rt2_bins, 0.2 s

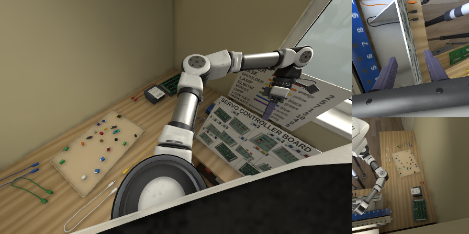R 422 -466 283, -46 28 -84, -44 75 49, 50. Base. Head -15 55. Camera 240 -19 688, 56 -15 -82, -26 -97 0

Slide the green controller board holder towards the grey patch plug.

0 132 125 136 128 128 128 140 128 128 128 128 128
